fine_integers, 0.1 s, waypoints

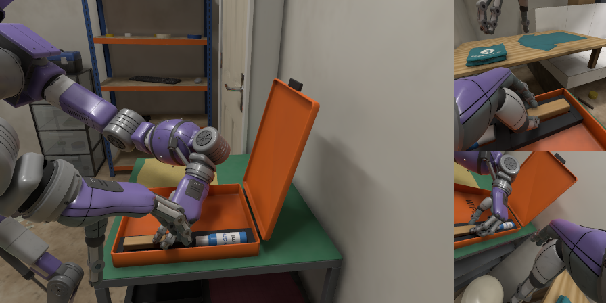R 570 -238 162, 17 4 -98, 69 71 15, 96, tips 15 -12 123, 21 106 124, 4 106 125, -13 107 122. L 533 -71 44, -46 -20 -86, -23 97 -10, 16, tips 14 -29 124, 23 -58 125, 6 -62 125, -10 -43 56. Base. Camera 724 -522 448, -12 91 -40, 99 14 2
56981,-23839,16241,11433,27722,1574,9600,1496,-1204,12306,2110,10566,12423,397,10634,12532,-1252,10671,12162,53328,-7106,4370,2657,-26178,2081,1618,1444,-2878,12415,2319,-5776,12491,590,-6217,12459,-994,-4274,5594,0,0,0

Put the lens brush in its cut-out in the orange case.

56996,-23814,16270,11606,27689,1580,9600,1492,-1200,12307,2112,10562,12425,393,10631,12533,-1256,10666,12164,53184,-6916,4151,2690,-26135,1937,1872,1448,-2720,12441,2314,-5781,12479,602,-6409,12476,-992,-4259,5609,-41,46,-9
